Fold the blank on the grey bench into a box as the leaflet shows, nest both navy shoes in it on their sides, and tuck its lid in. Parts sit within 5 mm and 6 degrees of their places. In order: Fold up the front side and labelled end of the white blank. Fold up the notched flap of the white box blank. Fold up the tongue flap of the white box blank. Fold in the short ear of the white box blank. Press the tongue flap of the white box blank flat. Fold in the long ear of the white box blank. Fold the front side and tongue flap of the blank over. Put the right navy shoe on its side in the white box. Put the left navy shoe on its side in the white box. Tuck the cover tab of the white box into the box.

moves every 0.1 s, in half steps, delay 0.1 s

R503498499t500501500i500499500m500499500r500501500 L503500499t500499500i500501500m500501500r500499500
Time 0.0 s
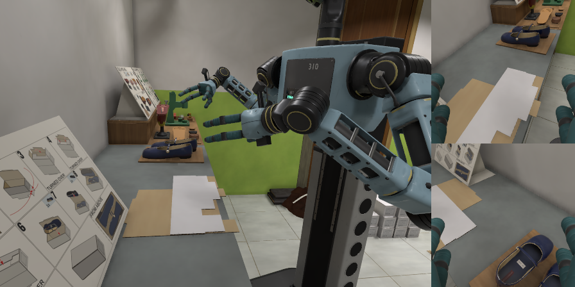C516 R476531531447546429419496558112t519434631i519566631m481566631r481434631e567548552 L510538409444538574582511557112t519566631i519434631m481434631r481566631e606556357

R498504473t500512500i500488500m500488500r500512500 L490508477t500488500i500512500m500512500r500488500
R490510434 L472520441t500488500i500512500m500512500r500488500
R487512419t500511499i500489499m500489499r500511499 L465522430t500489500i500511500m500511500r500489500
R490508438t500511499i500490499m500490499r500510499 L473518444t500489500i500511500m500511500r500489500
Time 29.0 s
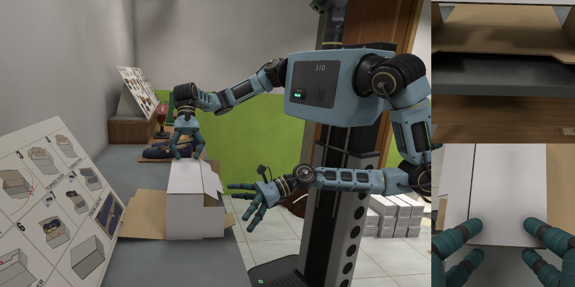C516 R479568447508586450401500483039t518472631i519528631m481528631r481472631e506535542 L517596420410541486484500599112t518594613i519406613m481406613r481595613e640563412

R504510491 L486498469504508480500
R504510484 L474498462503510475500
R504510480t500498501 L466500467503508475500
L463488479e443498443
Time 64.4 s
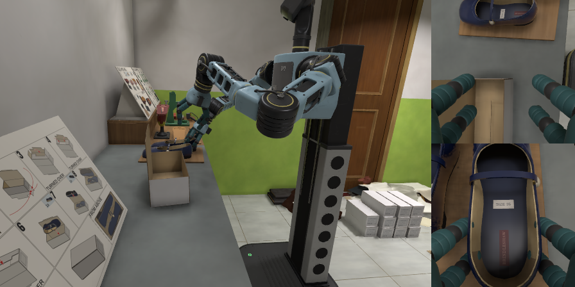C516 R470587553446584495490500600059t519464631i519539631m481534631r481468631e536532623 L477546482468589533594525522056t519536631i519464631m481464631r481536631e538525407

R501454498 L492494503504488491500
R500412496 L484490509509474482500
R498388482494500500500e478470502 L475486514512464475500
R497398469487500499500 L473484515515458474500
R495426464475500499500 L471484514514458471500
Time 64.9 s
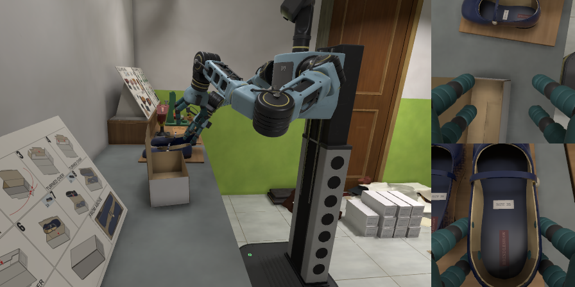C516 R469577553446584494491501600059t519464631i519539631m481534631r481468631e535529623 L475545483472590533593517532056t519536631i519464631m481464631r481536631e535525410

R495456464462502498500 L468484515515458472500
R494474461453502499500 L467486519514458471500
R494484455449502497500 L464486520515458472500
R494486450448502497500 L466490521514458471500
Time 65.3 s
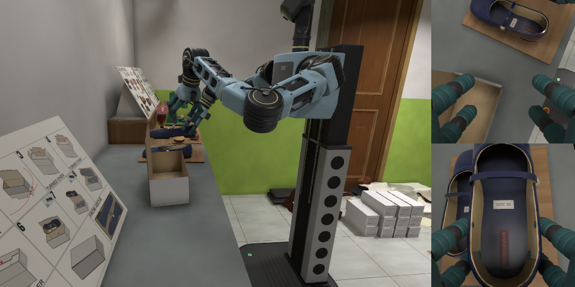C516 R468568546447583481491517598059t519464631i519539631m481534631r481468631e534527624 L470542485479591535585499553056t519536631i519464631m481464631r481536631e530524416

R492486445448502497500 L467494517515456472500
R492486443447502498500 L472498517515458474500
R492486443447502498500 L472500517515456474500
R492488443447502498500 L471500519513458473500
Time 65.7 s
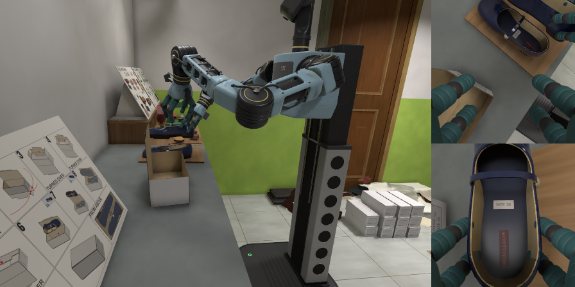C516 R467566538449575459493544590059t519464631i519539631m481534631r481468631e536528625 L465541489486592538569482570056t519536631i519464631m481464631r481536631e526522422

R492488443447502498500 L466502521514458471500
R491488441447502498500e516546481 L465504523514458471500
R493488441448502497500e523564470 L463504524515458472500
R493490441448502497500e529578460 L464504525515458474500
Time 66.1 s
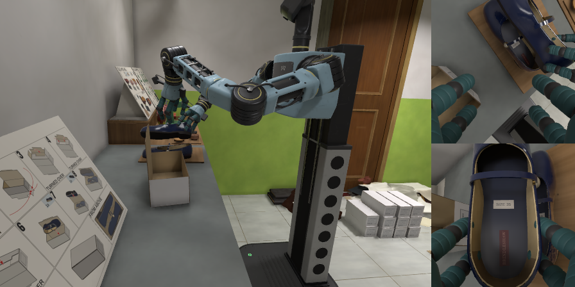C516 R465564528449562440495567574059t519464631i519539631m481534631r481468631e538532623 L459542492491590542547467582056t519536631i519464631m481464631r481536631e522521429

R492490443447502498500e528574457 L463504522515456474500
R492490443447504498500 L463504522515456474500
R492490445449504497500 L463506522514456471500
R495492459464504499500 L463506524514458471500
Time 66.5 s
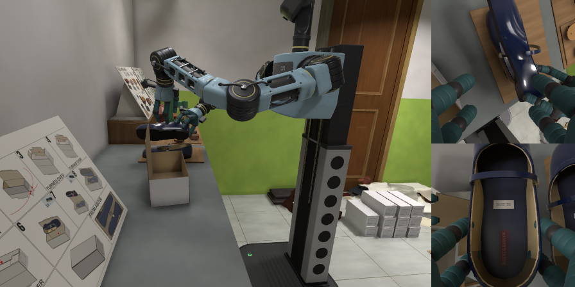C516 R463562519450544425497585552059t519464631i519539631m481534631r481468631e542543617 L453543496495588547520454587056t519536631i519464631m481464631r481536631e519520435

R498496478478502500500 L465504523513460473500
L476502516509470482500
hold
hold
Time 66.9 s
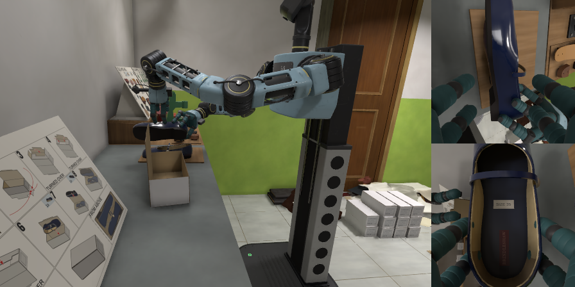C516 R462561514449532420499593538059t519464631i519539631m481534631r481468631e543547614 L447544500498585553494447585056t519536631i519464631m481464631r481536631e517517442

L503498499502498501500
hold
hold
hold
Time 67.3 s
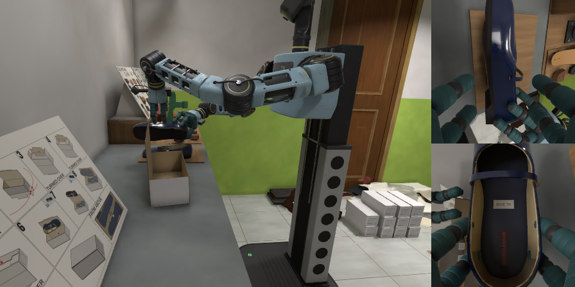C516 R462561514449532420499593537059t519464631i519539631m481534631r481468631e543547614 L447544500497584554491446584056t519536631i519464631m481464631r481536631e517517443

L503498499
R503496497
hold
R505496498
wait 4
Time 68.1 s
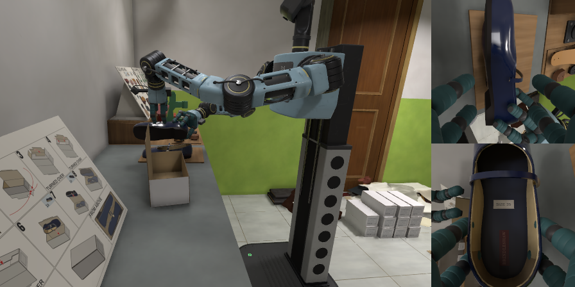C516 R463561514449532420499593537059t519464631i519539631m481534631r481468631e543547614 L447543500497584554491446584056t519536631i519464631m481464631r481536631e517517443

L502520512
L501542524
L503560536
L502564538
L504548527500500500500
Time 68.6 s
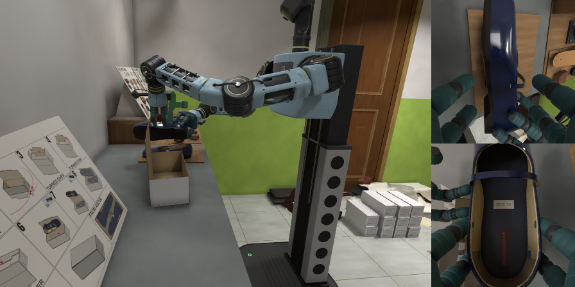C516 R463561514449532420499593538059t519464631i519539631m481534631r481468631e543547614 L446548503497584554491446584056t519536631i519464631m481464631r481536631e517519445

hold
hold
Lt500494500i500506500m500506500r500494500
Lt500488500i500512500m500512500r500488500
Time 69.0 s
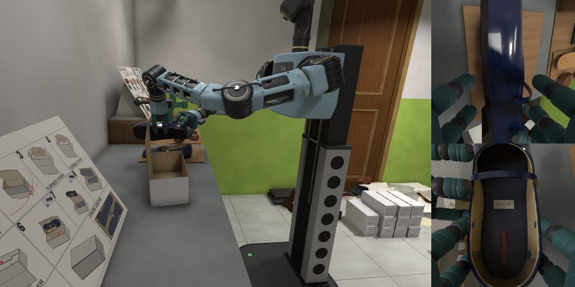C516 R463561514449532420499593537059t519464631i519539631m481534631r481468631e543547614 L446555507498584554491446584056t519536631i519464631m481464631r481536631e518521447

L503498499t500488500i500512500m500512500r500488500
Lt500488500i500512500m500512500r500488500
Lt500499500i500503499m500502499r500497499
Lt500497498i500510497m500507497r500491497
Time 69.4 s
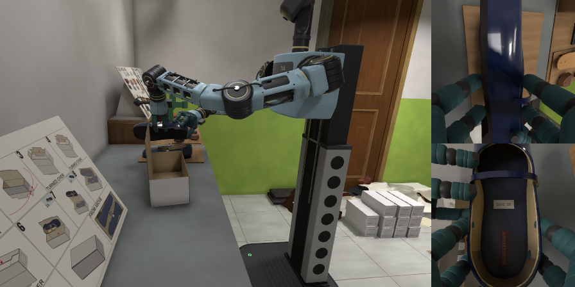C516 R463561514449532420499593538059t519464631i519539631m481534631r481468631e543547614 L446555507498584554491446584037t519525631i519472632m481474632r481527632e518521447

Lt500492497i500517495m500514495r500485495
Lt500491497i500517495m500515496r500484495
Lm500513496
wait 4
L505498498
hold
hold
hold
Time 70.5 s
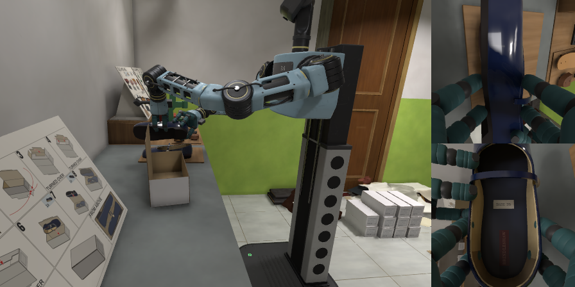C516 R463561514449532420498593538059t519464631i519539631m481534631r481468631e543547614 L447555507497584553491447584035t519525630i519474631m481475630r481526631e518521447

Rt500513498i500479497m500480496r500518496
Rt500504500i500493500m500493499r500506499
Rt500499500i500501500m500501500r500499500
Rt500497500i500503500m500503500r500497500
Rt500495500i500505500m500505500r500495500
Rt500490500i500510500m500511500r500486500
Rt500493500i500507500r500488500 L503496497
Ri500502500m500506500r500492500
